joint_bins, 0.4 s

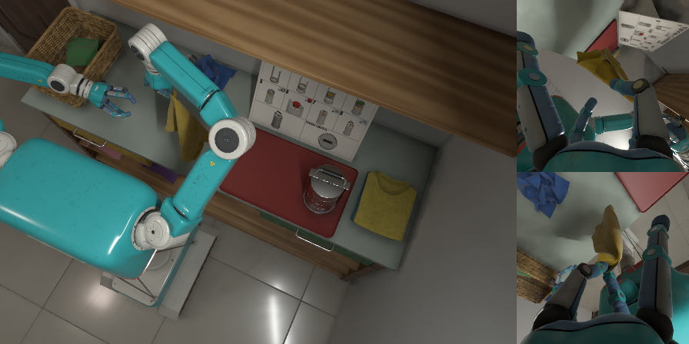R joints 123 50 -74 91 125 -104 -106, 390 -112 381, 1 0 -100, -100 1 -1, 0, tips 0 1 122, 83 0 119, 0 7 128, -76 0 122. L joints 79 75 -74 135 -72 16 70, 364 62 219, 13 -90 -41, 99 13 4, 30, tips 0 22 123, 96 0 108, 0 -22 123, -90 0 114. Torso joints 381. Base. Camera -44 -583 1330, 31 14 -94, 40 -92 0

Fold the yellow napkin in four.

126 128 127 130 127 130 128 1 128 128 128 128 128 128 128 128 128 128 128 128 125 113 122 136 15 118 212 61 128 128 128 128 128 128 128 128 128 128 128 128 131 128 128 128
